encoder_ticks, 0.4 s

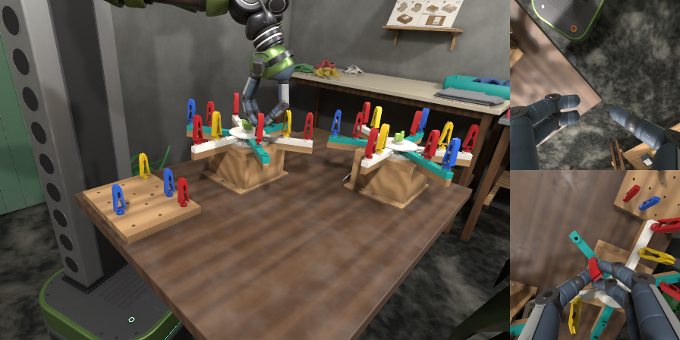R joints -35 8 78 -20 -57 -150, 485 18 165, -8 -8 -99, -98 -16 10, 0, tips 0 -9 145, 12 13 147, -12 2 144. L joints 32 -13 106 -40 -90 -95, 303 441 206, 0 0 -100, -47 88 0, 37, tips 0 28 130, 12 -27 131, -12 -26 131. Torso joints 833. Base. Camera 770 -590 354, -40 82 -42, 89 46 5
1652,2141,2939,1819,1396,344,0,0,-9,145,12,13,147,-12,2,144,2408,1905,3259,1594,1018,963,37,0,28,130,12,-27,131,-12,-26,131,833,0,0,2048

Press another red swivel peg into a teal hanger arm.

1653,2143,2925,1817,1405,348,0,0,22,123,12,-21,127,-12,-19,130,2407,1905,3259,1594,1018,963,38,0,28,130,12,-27,131,-12,-26,131,832,0,0,2048
